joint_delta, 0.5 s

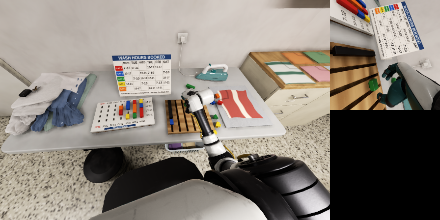R joints 9 19 110 15 -69 -25, 510 -334 836, 22 -32 -92, 91 42 7, 43, tips 15 18 124, 24 76 125, 6 76 125, -10 40 66, -22 39 59. Torso joints 328. Base. Head -17 52. Camera 86 -26 1419, 55 -18 -81, -30 -95 1

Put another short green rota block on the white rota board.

R536481467443458710499t500500500m500500500r500500500l500500500 E500499
